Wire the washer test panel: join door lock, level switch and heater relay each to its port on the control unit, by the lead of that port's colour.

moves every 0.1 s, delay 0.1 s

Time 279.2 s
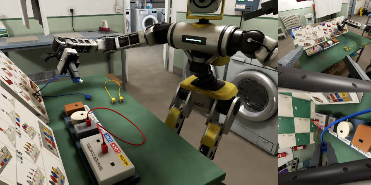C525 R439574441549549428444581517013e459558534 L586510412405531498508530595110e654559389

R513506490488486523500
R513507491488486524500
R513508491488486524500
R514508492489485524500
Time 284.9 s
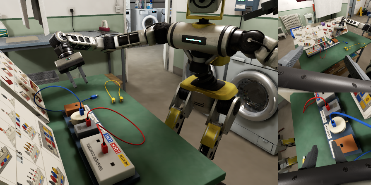C525 R441583450547579461413532462038e458554528 L586510412405531498508530595110e654559389

R502510527527511497500
R502511526527512498500
R502512524526513499500e499489500
R501513524525514501500e498483502
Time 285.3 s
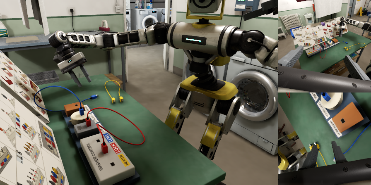C525 R442587462547587487412546492038e457551527 L586510412405531498508530595110e654559389

R501513523525515502500e498483500
R501514522524516503500e499489500
R501514522524516505500e499490499
R501515522523516506500e499491499
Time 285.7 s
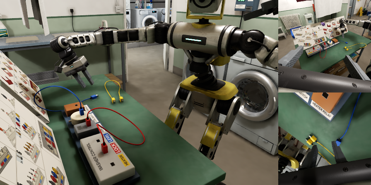C525 R442592472544589510413540528038e457545527 L586510412405531498508530595110e654559389

R501515520522517507500e499492497
R501515520522517508500e499494496
R500513518520514509500e499493495
R500511514516511507500e500496496
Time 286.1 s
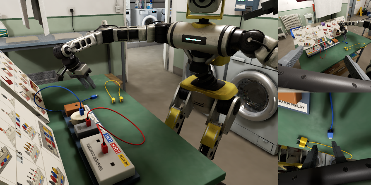C525 R443599481540587530421517559038e457542527 L586510412405531498508530595110e654559389

R500507509511507505500
hold
hold
hold
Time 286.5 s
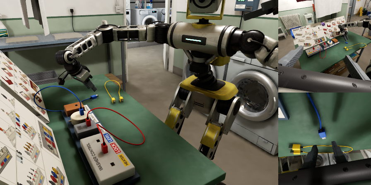C525 R443602485537584540427499569038e457541525 L586510412405531498508530595110e654559389

R501514500
R502527501499501500500
R502528501
R501521500
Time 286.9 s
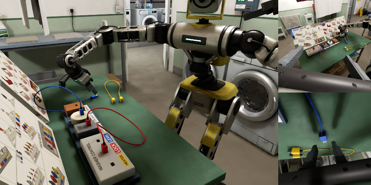C525 R443608485537584540427500569038e457543525 L586510412405531498508530595110e654559389

R501512499
R500504500
hold
R500499500500499500462
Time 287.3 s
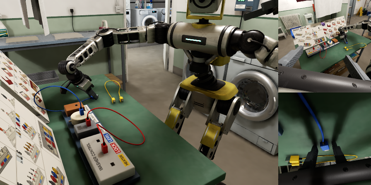C525 R444614485538584539428500569038e457546524 L586510412405531498508530595110e654559389

R500500500
R500500500500500500500
hold
hold
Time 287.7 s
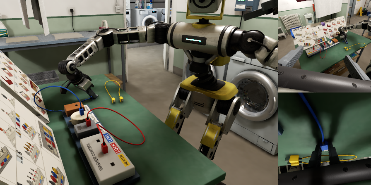C525 R444613486537584539427500569019e457546524 L586510412405531498508530595110e654559389

hold
R502487500498500501500
R504472498496501504500
R507459490491503509500
R509454480486504514500
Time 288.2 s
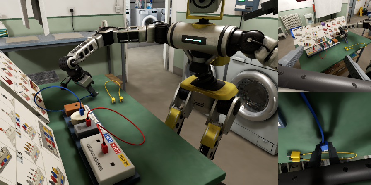C525 R444608485535586537428500569019e457543528 L586510412405531498508530595110e654559389

R510458470483504518500
R510466463481505520500
R510471460480505521500
R510472459480505521500e502486504
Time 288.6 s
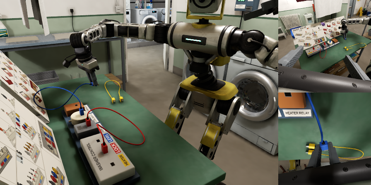C525 R448591474513598513432499574019e458536537 L586510412405531498508530595110e654559389

R510473457481505522500
R510474453482506523500
R509475448482506523500
R509477444482505523500
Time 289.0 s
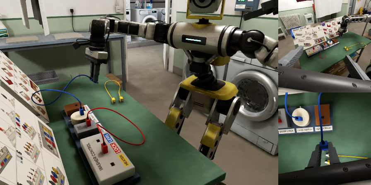C525 R453579455480597485439500579019e458530535 L586510412405531498508530595110e654559389

R510480441484505522500
R510483440486504521500
R508487439487504519500
R507491439489504516500e514495441
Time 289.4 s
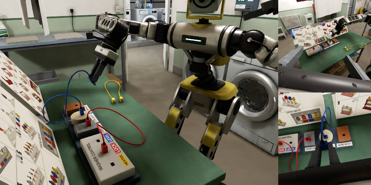C525 R457570430450580467444500583019e458526516 L586510412405531498508530595110e654559389

R507496439492503513500
R506500439494502512500
R506507441494502510500
R506514444495501508500
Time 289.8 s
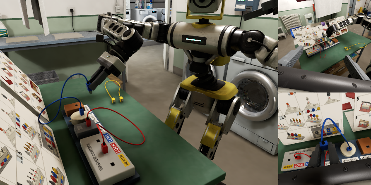C525 R461568404433563460448500586019e466526491 L586510412405531498508530595110e654559389

R506528455497501506500
R506542469498501504500
R507548485
R509545497e508521491
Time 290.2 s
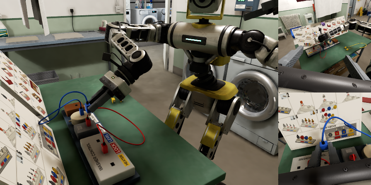C525 R464578384427554458450500587019e477535473 L586510412405531498508530595110e654559389

R509533504
R508520505
R504509503
hold
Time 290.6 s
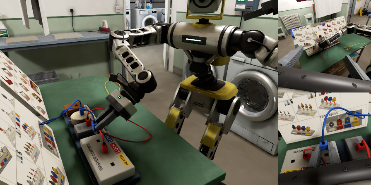C525 R468592384427553458450500587019e480542471 L586510412405531498508530595110e654559389

hold
hold
R501506499
R502511497500499500500
R502512498
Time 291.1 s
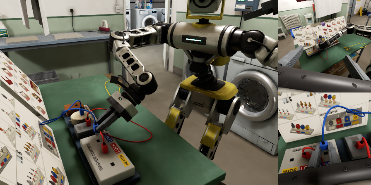C525 R468594384427554458450500587019e480543470 L586510412405531498508530595110e654559389

R501509500
R500508500
R500508499
R500509499
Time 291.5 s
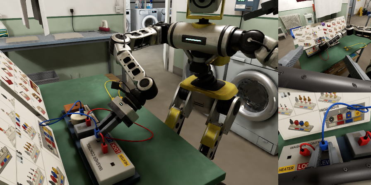C525 R469598384427554457449500586019e481545470 L586510412405531498508530595110e654559389

R500509500501500500500
R500507501
hold
R499504501
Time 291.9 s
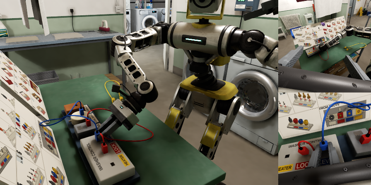C525 R469600384427553457449500586019e482547469 L586510412405531498508530595110e654559389

hold
R499505501
R499508501
R499512501
R499515501
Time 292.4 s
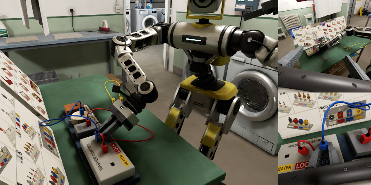C525 R469601384427553457449500586019e482547469 L586510412405531498508530595110e654559389

R499516501
R499513501
R499512501
R499506501
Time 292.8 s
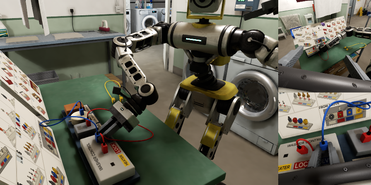C525 R469602384426552457449500586019e482548469 L586510413405531498508530595110e654559389

R499501501
R499500501
hold
hold
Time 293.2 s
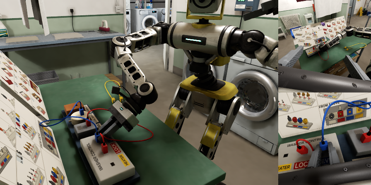C525 R469602384427554457449500586019e482548469 L586510412405531498508530595110e654559389

R500499501500501500513
hold
R500500500
R500500499
R502499500 L499501499500500500460
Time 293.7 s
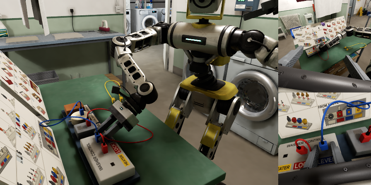C525 R469602384427554458450500587032e482548469 L586510412405531498508530595110e654559389

R510492506 L496504495500500500460
R519483511 L492509490500500499460
R523469513 L487514484500501498462
R522458513501499499500 L483517480
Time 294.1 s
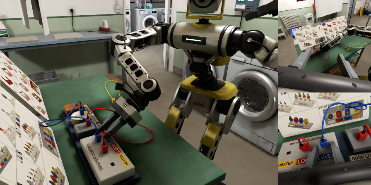C525 R473598386427553457450500586032e481545470 L584512410405531498508530595065e653561389

R514459515506496493500e489469511 L481518478499500498500
R507467519512492487500 L481518478499500498500
R504478522516488484500 L481519479499500498500
R505487524517485482500 L481520479500500498500
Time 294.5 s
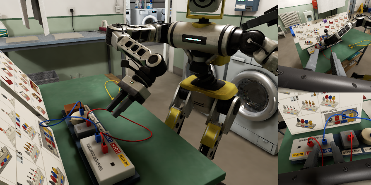C525 R479582393435563458444498583032e476534475 L577519401406534499510530595032e650568390

R506491525516483481500 L481520479499501497500
R506492526515482481500 L481520480499501497500
R506493526514480482500 L480521481500500497500e503503503
R507493527512478483500 L480521482500500496500
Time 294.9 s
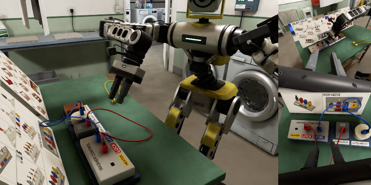C525 R482577403464586464425497566032e467530487 L568528392407538500513531594032e649573392

R507493527510476484500 L480522483499501495500
R506494527507475485500 L480522485499501495500
R505496527504474487500 L480524487500501494500
R504497526502472490500 L480524488500501493500
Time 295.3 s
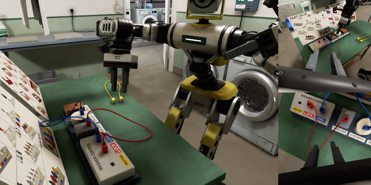C525 R485574415497595470408509537032e462532498 L559537385410544501516530594032e650572392

R504498525499471492500 L479525490500501492500
R504500523497471494500 L479526492500501492500
R504501522495472496500 L479527495501501491500e496481490
R503502521493472497500 L480527498501501489500e489487487
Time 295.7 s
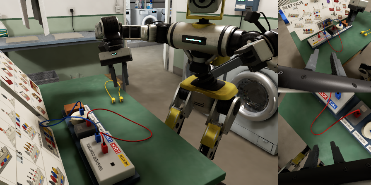C525 R486573426521594473402521496032e458537509 L550548380416554503521528594032e651565389

R503503521491472498500 L481528501502501488500e477495485
R502503520490472499500 L481528503503501488500
R502503519489472500500 L481528505504500487500
R502504519489472501500 L481528508505500486500
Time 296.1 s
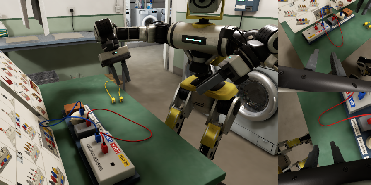C525 R487574435535590473413520455032e457542519 L542560380426567507527521594032e643563384

R502505519488473502500 L482528510506500486500
R502504518487474502500 L483527510506500486500
R502503515489478501500 L486522509505499489500
R501503511492484501500 L490516507504499492500
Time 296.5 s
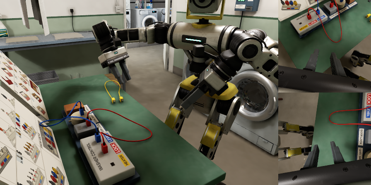C525 R488576443544586473438507422032e457546527 L534572384442580513530507595032e627567379

R501502505496491500500 L495509503503499495500
hold
R500500500500500500500
hold
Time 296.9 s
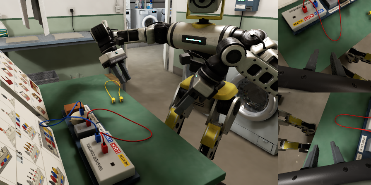C525 R489577445548584473450500413032e457548530 L531577386448584516529500596032e622568379

hold
hold
B500500494
B500500483
B500500469
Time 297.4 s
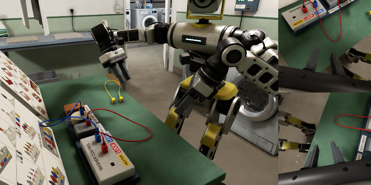C525 R488577446547584473450500414032e457548531 L531577386448584516530500595032e621568378

R499500501 L499500501 B500500458
L499500501500501500500 B500500448
B500500439
B500500431
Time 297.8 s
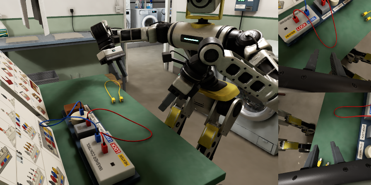C525 R483576457544584468440500420032e462548545 L518577393450584522541500591032e607568374

R500500501 L499500501 B500500426
B500500423
B500500422
B500500423
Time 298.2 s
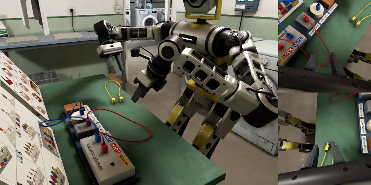C525 R477576479536584459424500435032e476548569 L497577409457584533560500580032e580568371

B500500427
B500500432
B500500439
L500500499 B500500448
